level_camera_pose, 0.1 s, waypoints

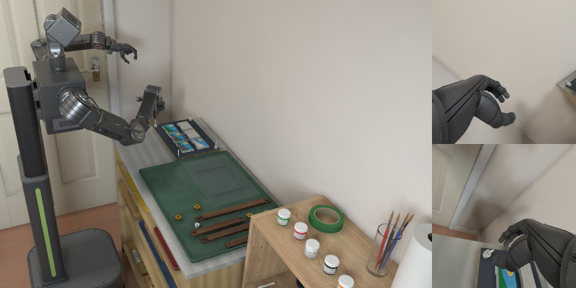R -253 1072 2013, 1 100 2, 5 -2 100, 26, tips 13 21 104, 20 59 106, 6 59 105, -9 34 55, -18 33 50. L -394 843 2181, 36 91 22, -78 42 -47, 28, tips 13 -19 104, 20 -59 105, 5 -60 106, -8 -34 56, -18 -33 50. Base. Camera 2000, 3 52 85, 100 -6 0
R437768753501600502505498600026t500500500i500500500m500500500r500500500l500500500 L401711795536591522422542453028t500500500i500500500m500500500r500500500l500500500 B500500500

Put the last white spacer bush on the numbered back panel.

R439759738505599513505487599028t500498500m500501500 L402711795535591521422541453029r500500499
